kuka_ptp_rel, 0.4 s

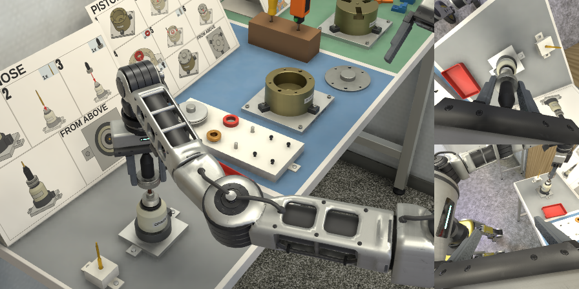R joints 77 47 -28 130 -61 86 -2, 276 -78 1197, 3 74 -67, 100 2 6, 110. L joints 86 30 -67 51 -107 104 162, 590 286 1004, 0 0 -100, 59 81 0, 42. Torso joints 408. Camera -112 851 1815, 53 -56 -64, -73 -68 -1

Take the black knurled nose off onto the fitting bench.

R: PTP_REL {A1 0.06, A2 -0.07, A3 -0.06, A4 -0.03, A5 -0.04, A6 0.01, A7 0.04}
L: PTP_REL {A1 4.23, A2 1.48, A3 1.01, A4 5.62, A5 2.69, A6 6.14, A7 -5.91}
L: GRIP(30.2)
